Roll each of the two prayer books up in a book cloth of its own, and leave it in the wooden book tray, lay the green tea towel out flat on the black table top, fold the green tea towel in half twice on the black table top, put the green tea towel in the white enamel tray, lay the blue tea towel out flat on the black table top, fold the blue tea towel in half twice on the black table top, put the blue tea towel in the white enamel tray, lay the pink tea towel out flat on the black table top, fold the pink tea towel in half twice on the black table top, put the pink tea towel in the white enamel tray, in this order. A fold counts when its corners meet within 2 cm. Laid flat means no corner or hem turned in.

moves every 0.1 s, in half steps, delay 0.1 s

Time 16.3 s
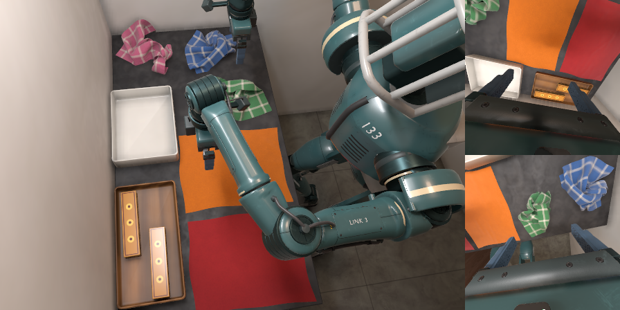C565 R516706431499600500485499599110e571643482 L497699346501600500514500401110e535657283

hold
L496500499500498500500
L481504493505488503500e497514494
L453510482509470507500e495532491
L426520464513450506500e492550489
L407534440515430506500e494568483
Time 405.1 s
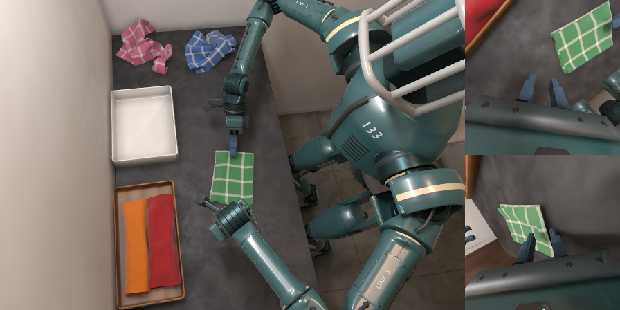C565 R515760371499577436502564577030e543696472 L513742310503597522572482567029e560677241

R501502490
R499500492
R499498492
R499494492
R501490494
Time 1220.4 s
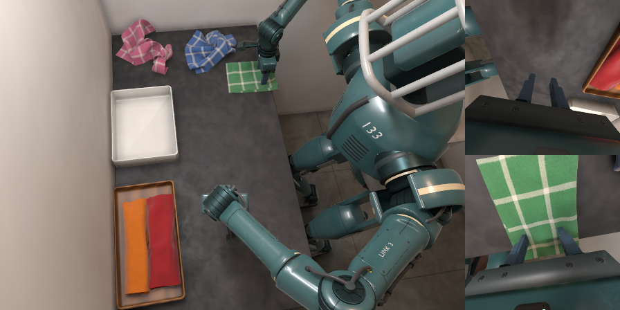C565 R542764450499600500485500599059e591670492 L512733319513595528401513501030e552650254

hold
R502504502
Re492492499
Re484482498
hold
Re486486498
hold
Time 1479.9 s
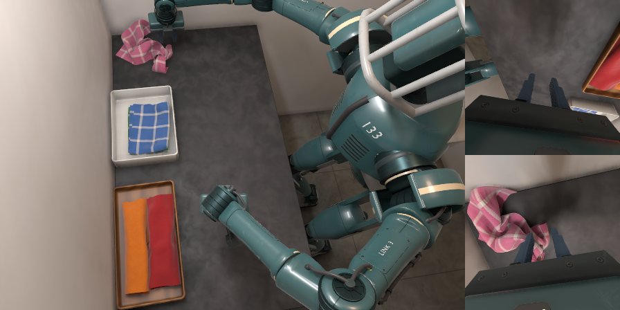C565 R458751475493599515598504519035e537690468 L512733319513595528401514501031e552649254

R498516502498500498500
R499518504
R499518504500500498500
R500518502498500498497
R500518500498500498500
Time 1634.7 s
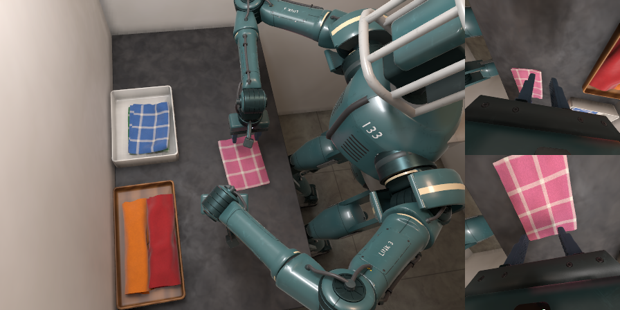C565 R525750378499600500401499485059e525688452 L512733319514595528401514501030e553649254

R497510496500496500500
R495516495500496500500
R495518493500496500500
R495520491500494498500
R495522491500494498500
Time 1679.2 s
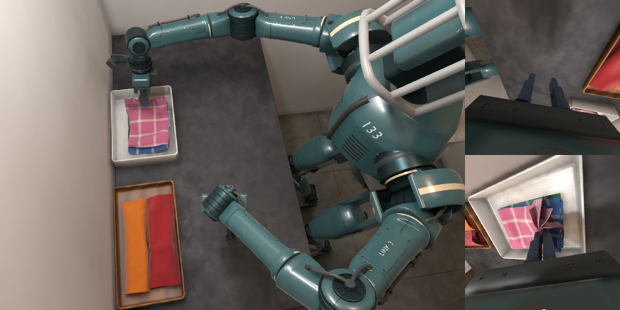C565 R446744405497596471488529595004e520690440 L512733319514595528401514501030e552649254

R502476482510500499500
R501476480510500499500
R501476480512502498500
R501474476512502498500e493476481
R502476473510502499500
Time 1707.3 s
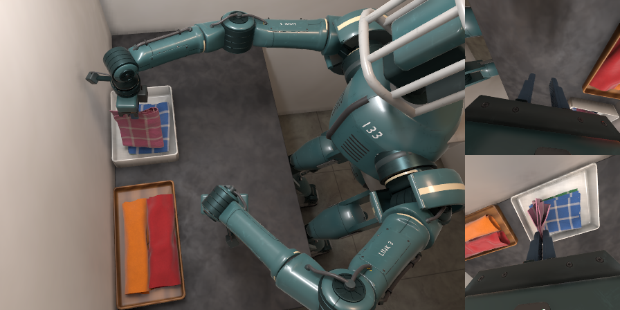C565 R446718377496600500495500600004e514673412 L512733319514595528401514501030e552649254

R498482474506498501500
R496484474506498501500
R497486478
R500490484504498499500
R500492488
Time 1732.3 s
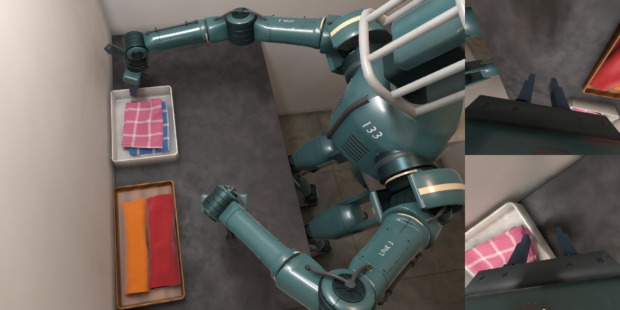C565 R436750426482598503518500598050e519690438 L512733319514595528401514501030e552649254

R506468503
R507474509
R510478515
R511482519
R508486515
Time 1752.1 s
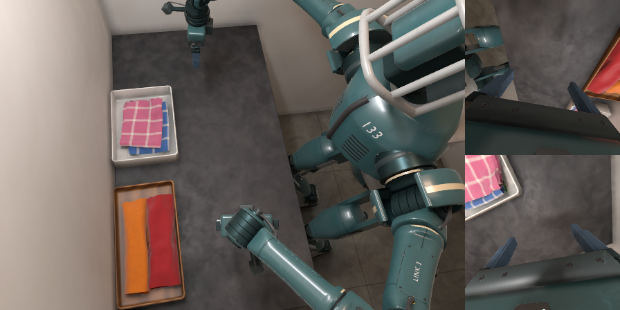C565 R487720439497600500502500600110e549683479 L524720303513595528401514501110e570648239

hold
hold
hold
hold
hold
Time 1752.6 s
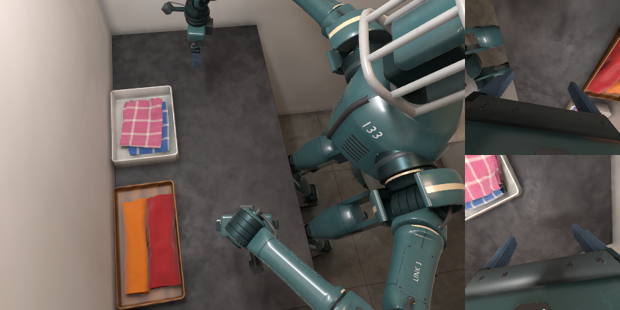C565 R487720439497600500502500600110e549683479 L524720303513595528401514501110e570648239

done
